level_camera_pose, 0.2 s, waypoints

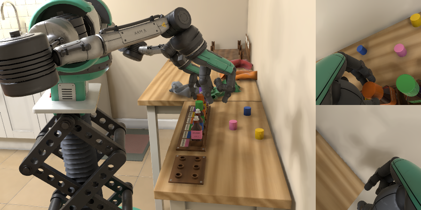R 133 271 737, 0 100 1, 100 0 10, 11, tips 15 29 124, 15 65 126, 6 44 74, -10 40 66, -21 39 60. L 140 408 1150, -1 100 -1, -99 -1 -13, 26, tips 14 -26 125, 24 -66 126, 6 -68 126, -10 -40 66, -21 -39 59. Camera 524, -2 35 93, 100 7 0
R533568434500600501600500510011t500500500i500500500m500500500r500500500l500500500 L535602537499600499401499487026t500500500i500500500m500500500r500500500l500500500

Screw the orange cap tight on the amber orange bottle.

R533568434500600501599500511010i499500499l500500499 L535603538499600500406500466018t501500500i500507500m500506500
